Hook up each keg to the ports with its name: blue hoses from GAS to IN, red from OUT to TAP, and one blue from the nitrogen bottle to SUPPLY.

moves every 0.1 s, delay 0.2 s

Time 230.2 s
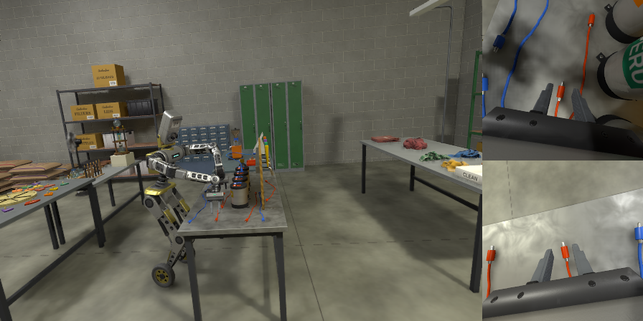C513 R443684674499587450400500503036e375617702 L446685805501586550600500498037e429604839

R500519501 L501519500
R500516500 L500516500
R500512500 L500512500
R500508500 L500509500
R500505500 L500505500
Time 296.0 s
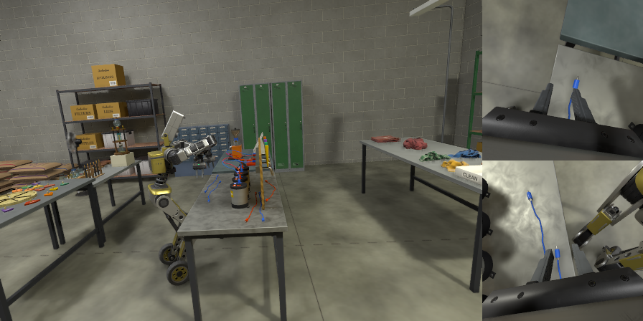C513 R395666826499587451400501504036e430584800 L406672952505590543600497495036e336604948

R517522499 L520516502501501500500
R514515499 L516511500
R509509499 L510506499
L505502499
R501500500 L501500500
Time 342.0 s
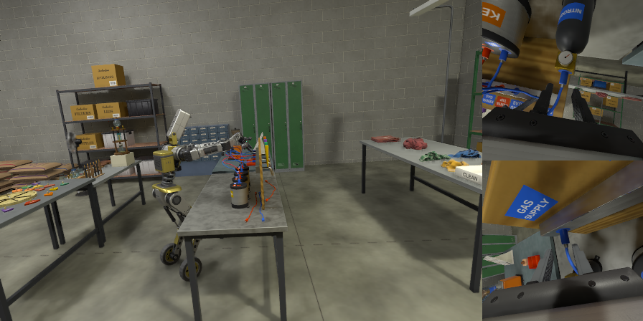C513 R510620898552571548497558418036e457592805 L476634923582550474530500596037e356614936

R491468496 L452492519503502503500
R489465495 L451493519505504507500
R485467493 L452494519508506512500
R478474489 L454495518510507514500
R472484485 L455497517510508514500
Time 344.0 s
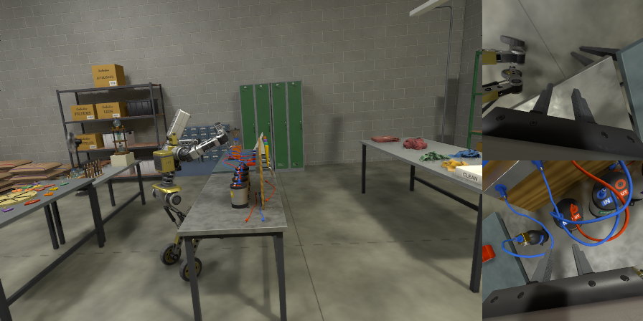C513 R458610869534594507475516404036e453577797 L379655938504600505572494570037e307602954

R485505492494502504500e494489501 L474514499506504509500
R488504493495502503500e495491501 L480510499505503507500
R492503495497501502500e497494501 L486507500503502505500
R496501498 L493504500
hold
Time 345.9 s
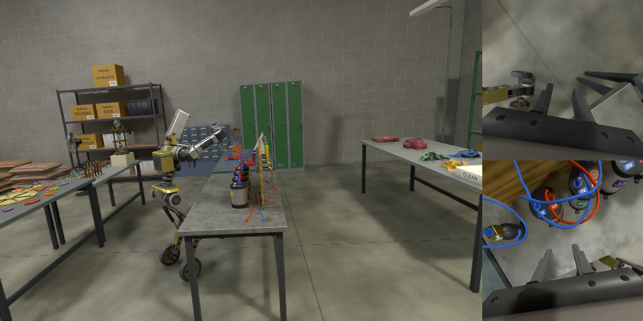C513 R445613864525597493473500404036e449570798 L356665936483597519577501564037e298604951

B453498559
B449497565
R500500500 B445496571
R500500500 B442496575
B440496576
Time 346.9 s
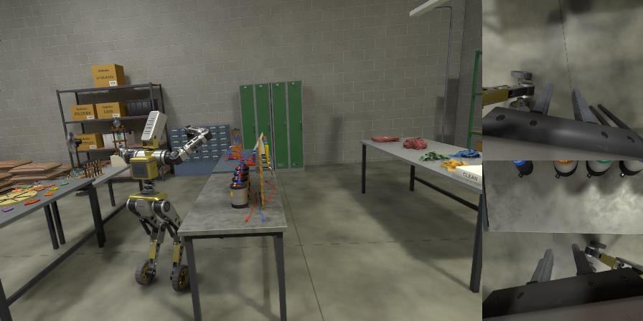C513 R385613865525597506523500403036e420570809 L272664885476597509537500593037e214604870

B460498552
B467499543
R501500500 B475499532
L501500501 B483499521
R502501501 B492500510
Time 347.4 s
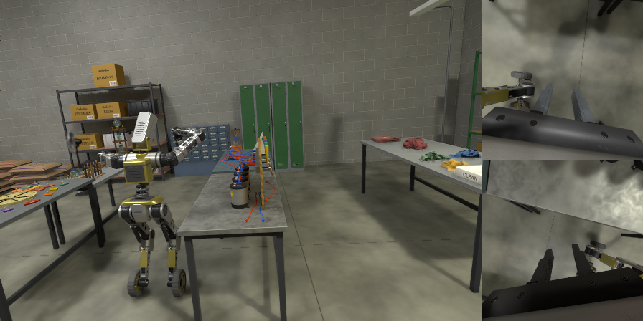C513 R359613855523597512544500410036e405570809 L244664848474597503515500599037e191604819

L501500502 B495500498
B491500485
R501500499 B481501472
R501499497 B471501460
R501499498 L500500499 B463502449
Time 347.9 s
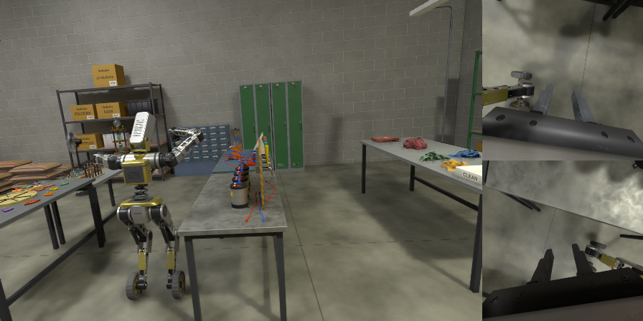C513 R359613850523597511544500410036e406570800 L245664843474597503515501599037e193604816

L501500499500501500500 B457502440
B452503434
B449503429
L500500500 B447504427
R500500499 B448504427
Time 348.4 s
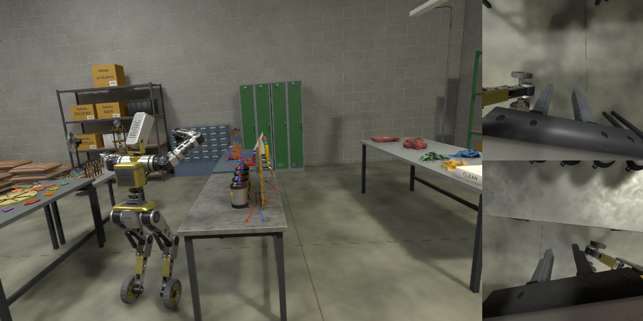C513 R375613817525597507526500403036e411570762 L261664833475597508534501594037e204604816

B450503430
B454503434
B459502442
B466502451
R500500502 B473501462
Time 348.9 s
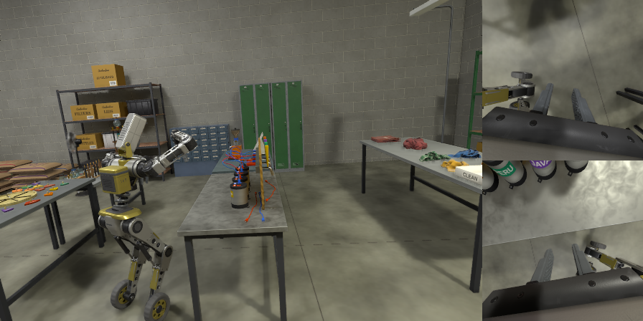C513 R385613762526597499497500400036e402571695 L281664811479597515560501580037e223604812

L500500501 B482501474
L499500501 B491500487
R499501502 B501500493
B511500488
B520499476
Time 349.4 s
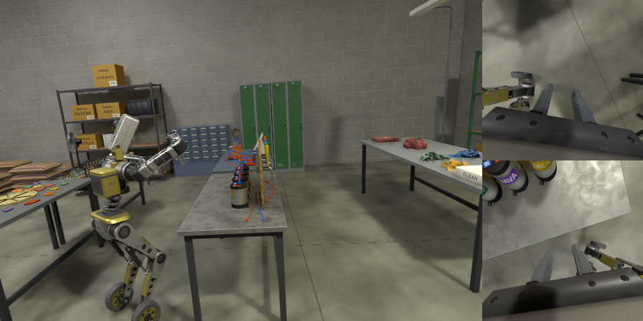C513 R384613742526597497486500401036e396570678 L286664802481597517569501573037e228604810

R502501500 B529499463
B538498452
R501500500 B545498443
L502501500 B550497435
R501500499 B555496430
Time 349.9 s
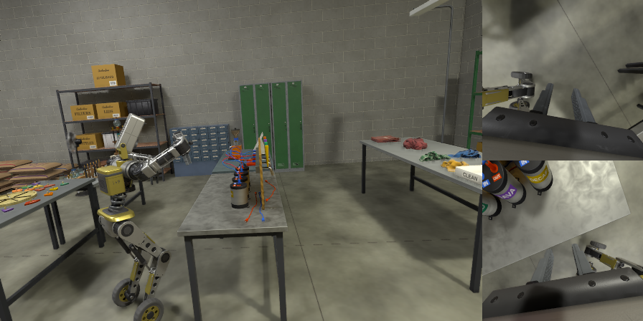C513 R400613740525597493473500404036e405570673 L310664812483597520578501563037e258604829

B558496426
B559496425
B558496426
B555496429
B552497433
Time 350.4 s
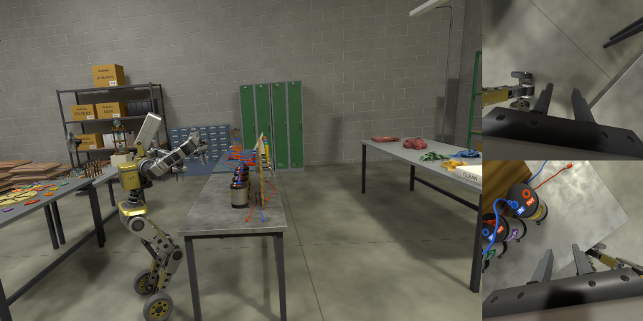C513 R428613728522597487450500413036e415571664 L359665820488597523591501542037e307604849

B547497440
B540498449
L499499500 B531499460
R499499501 L498499500500500499500 B522499471
B513499483
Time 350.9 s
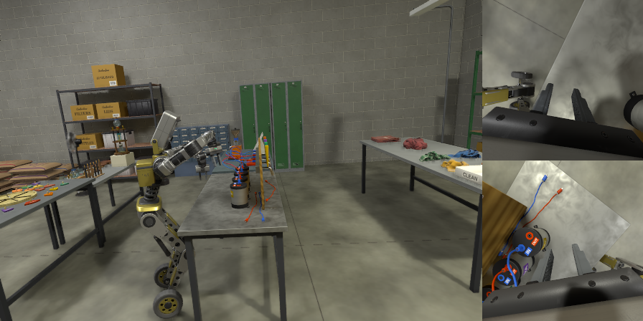C513 R453613709518597482429500429036e424571650 L411665816494597525599501517037e371604857

R499500501 L499500501
hold
hold
hold
hold
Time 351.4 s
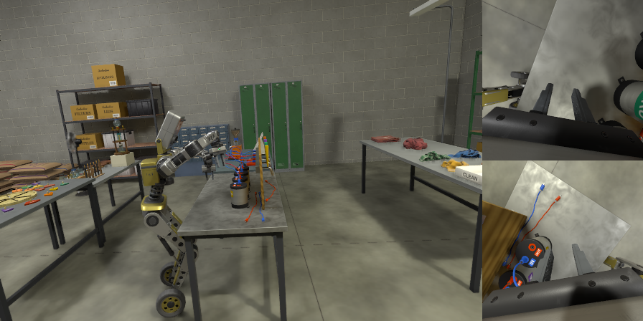C513 R456613706518597481426500432036e425570648 L418664814496597526599500513037e377604857

hold
R501502498500502500500 L500500503
R503505496500504500500 L499500505
R505508494500507500500 L499500508500501500500
R507511492500509500500 L499500510
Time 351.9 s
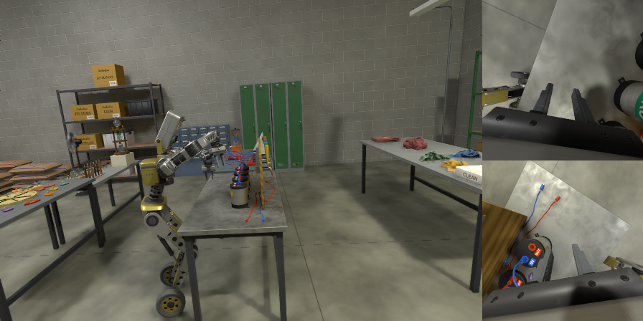C513 R457614705517597481425500434036e425571648 L418664815496597526599500513037e376604858

R508514490500511500500 L498500512500501500500
R509516488500513500500 L498500514
R511518486500515500500 L498500517500502500500
R513520485500517500500 L498500520
R513521485500517500500 L497500522500502500500
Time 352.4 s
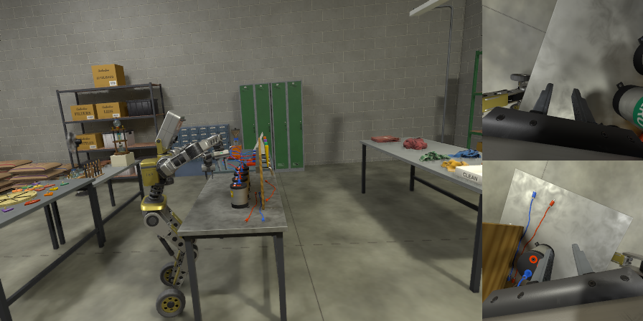C513 R460620701513597478415500448036e426574646 L417664820497597525599500511037e371604860

R512521484500517500500 L497500524500502500500
R512521484500518500500 L497500526500502500500
R513521485500518499500 L497500527500503500500
R512520485500517499500 L496500528
R512520485500517500500e502506499 L496500529501502500500
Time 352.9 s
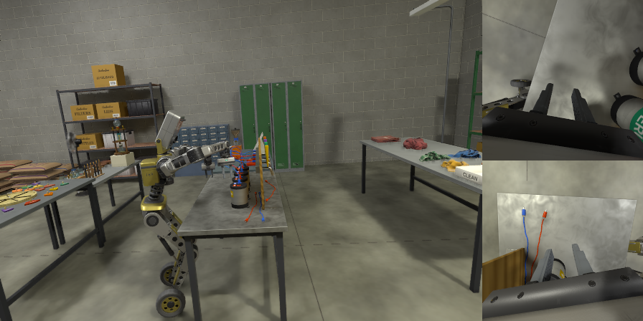C513 R468632692505597475402499479036e427580644 L416664833498597525600500507037e360605863

R513521485500517500500 L497500528501503500500
R512521485500517500500 L497500528500503500500
R513522484500517500500 L497500526500502500500
R514524483500516500500 L497500524500502500500
R518529480500511500500 L497500522500502500500
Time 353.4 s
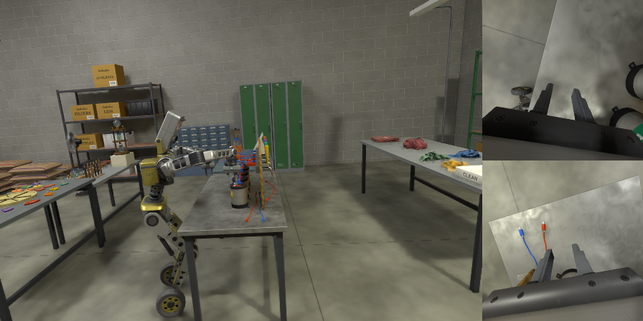C513 R475643684497597475401500512036e429584644 L413665849499597526600500502037e348605865

R521534477500505499500 L497500520
R521538476500502499500 L498500518500501500500
R520539477 L498500517500502500500
R518537481 L498500515
R515535485 L498500513501501500500
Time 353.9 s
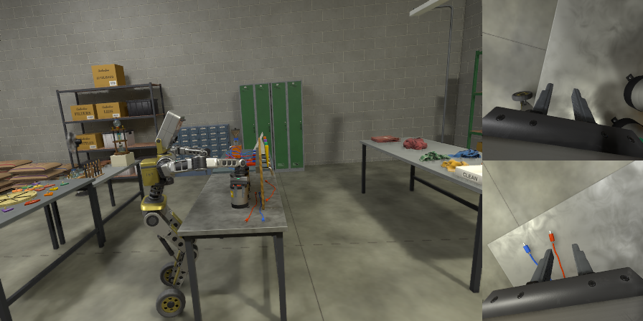C513 R485660672492597476405500530036e432593644 L411665861500597525600500499037e342606865

R510532489 L499500510
R506527492 L499500508500501500500
R504520496 L499500506
R502515499 L500501505
R500508500
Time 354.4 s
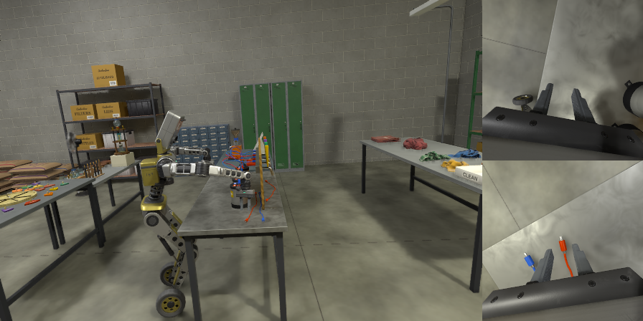C513 R492680664492597476405500530036e435604648 L410664868501597526600500496037e339606864

hold
hold
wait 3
L499500500
hold
hold
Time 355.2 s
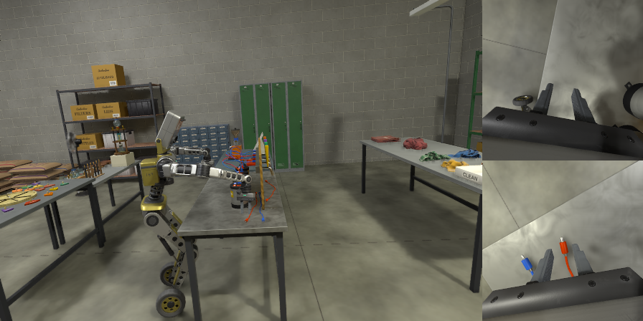C513 R492683664493597476405500530036e435605649 L410665868501597526600500496037e339606864

R500500501
hold
hold
R500507501
R500515501499499501500
R500520501
